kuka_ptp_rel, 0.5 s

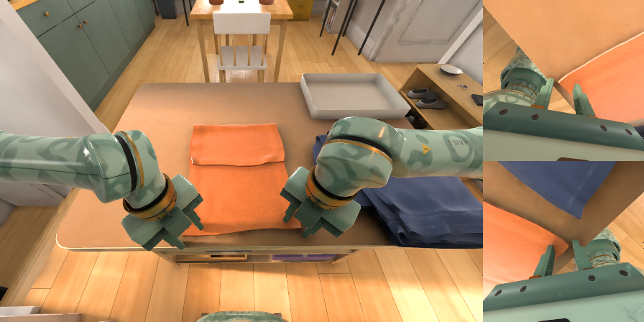R joints 91 42 -83 139 -130 107 103, 349 -115 17, -8 13 -99, -66 -75 -5, 35. L joints 91 43 -84 142 115 -101 -3, 330 106 16, -10 -19 -98, 74 -67 6, 38. Torso joints 182. Base. Head 0 53. Camera 215 0 405, 61 0 -80, 0 -100 0

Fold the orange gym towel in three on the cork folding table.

R: PTP_REL {A1 -0.30, A2 -0.10, A3 -0.28, A4 -0.05, A5 -0.42, A6 -0.19, A7 0.14}
L: PTP_REL {A1 -0.21, A2 0.05, A3 -0.10, A4 -0.05, A5 -0.30, A6 0.07, A7 -0.14}
